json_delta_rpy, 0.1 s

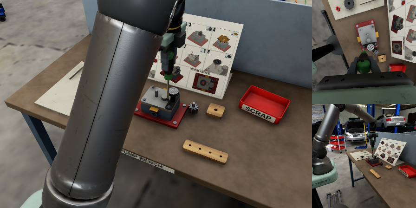R 565 35 266, 0 0 -100, 99 -16 0, 33. Camera -47 -217 741, 64 31 -70, 43 -90 -1

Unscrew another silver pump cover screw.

{"arm": {"position": {"x": -0.4, "y": -0.9, "z": -3.8}, "rotation": {"roll": 0.0, "pitch": 0.0, "yaw": -11.8}, "grip": 0.00}}
